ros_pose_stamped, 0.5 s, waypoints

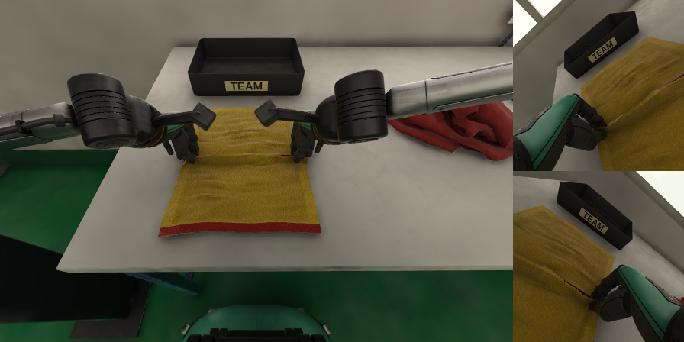R 493 -90 818, 0 6 -100, 100 0 0, 2, tips 16 35 125, 21 53 126, 6 52 125, -13 48 122, -28 49 109. L 488 142 818, 0 -6 -100, -100 0 0, 0, tips 16 -37 124, 22 -51 126, 5 -51 125, -12 -47 122, -28 -49 109. Base. Head 0 38. Camera 204 0 1153, 58 0 -81, 0 -100 0
right_pose: {position: {x: 0.4934, y: -0.0901, z: 0.8178}, orientation: {x: -0.707, y: -0.707, z: -0.018, w: 0.021}}
right_gripper: {position: 0.0025}
right_thumb: {thumb_x: 0.0155, thumb_y: 0.0347, thumb_z: 0.1253}
right_index: {index_x: 0.0209, index_y: 0.0528, index_z: 0.1261}
right_middle: {middle_x: 0.0057, middle_y: 0.0516, middle_z: 0.1255}
right_ring: {ring_x: -0.0125, ring_y: 0.0477, ring_z: 0.1222}
right_little: {little_x: -0.0276, little_y: 0.0488, little_z: 0.1093}
left_pose: {position: {x: 0.4882, y: 0.1418, z: 0.8176}, orientation: {x: 0.708, y: -0.705, z: 0.019, w: 0.020}}
left_gripper: {position: 0.0000}
left_thumb: {thumb_x: 0.0157, thumb_y: -0.0369, thumb_z: 0.1244}
left_index: {index_x: 0.0221, index_y: -0.0509, index_z: 0.1256}
left_middle: {middle_x: 0.0049, middle_y: -0.0514, middle_z: 0.1250}
left_ring: {ring_x: -0.0123, ring_y: -0.0473, ring_z: 0.1219}
left_little: {little_x: -0.0281, little_y: -0.0487, little_z: 0.1087}
base: {forward: 0.0000, left: 0.0000, turn_left: 0.000}
head: {pan: -0.001, tilt: 0.663}

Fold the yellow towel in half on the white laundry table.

right_pose: {position: {x: 0.4924, y: -0.0904, z: 0.8241}, orientation: {x: -0.707, y: -0.706, z: -0.017, w: 0.022}}
right_gripper: {position: 0.0000}
right_thumb: {thumb_x: 0.0194, thumb_y: 0.0730, thumb_z: 0.1063}
right_index: {index_x: 0.0192, index_y: 0.0316, index_z: 0.1159}
right_middle: {middle_x: 0.0048, middle_y: 0.0422, middle_z: 0.1207}
right_ring: {ring_x: -0.0124, ring_y: 0.0477, ring_z: 0.1220}
right_little: {little_x: -0.0278, little_y: 0.0495, little_z: 0.1092}
left_pose: {position: {x: 0.4882, y: 0.1418, z: 0.8243}, orientation: {x: 0.708, y: -0.705, z: 0.018, w: 0.020}}
left_thumb: {thumb_x: 0.0193, thumb_y: -0.0726, thumb_z: 0.1060}
left_index: {index_x: 0.0186, index_y: -0.0305, index_z: 0.1155}
left_middle: {middle_x: 0.0050, middle_y: -0.0415, middle_z: 0.1202}
left_ring: {ring_x: -0.0124, ring_y: -0.0472, ring_z: 0.1219}
left_little: {little_x: -0.0279, little_y: -0.0495, little_z: 0.1092}
base: {forward: -0.0001, left: -0.0001, turn_left: 0.000}
